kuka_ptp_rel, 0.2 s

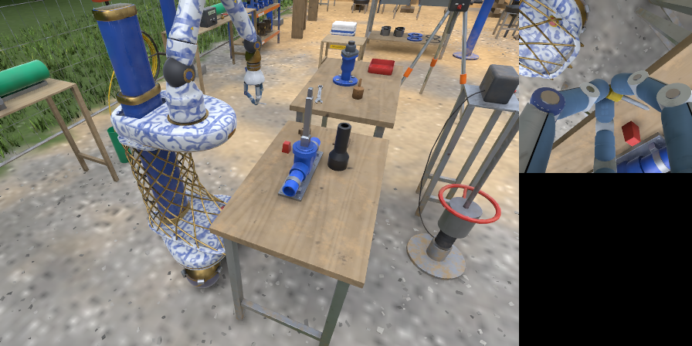R joints -75 22 -11 131 10 27 41, 203 309 857, 0 1 -100, 97 26 0, 6, tips 0 -5 146, 13 7 146, -11 6 146. Torso joints 517. Base. Camera 733 -790 1433, -33 70 -64, 91 41 -2

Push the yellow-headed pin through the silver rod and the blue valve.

PTP_REL {A1 0.01, A2 -0.12, A3 -0.01, A4 0.14, A5 -0.01, A6 -0.06, A7 -0.02}
GRIP(0.0)
SET_base({forward 18.0, left 2.8, turn_left 0.00})
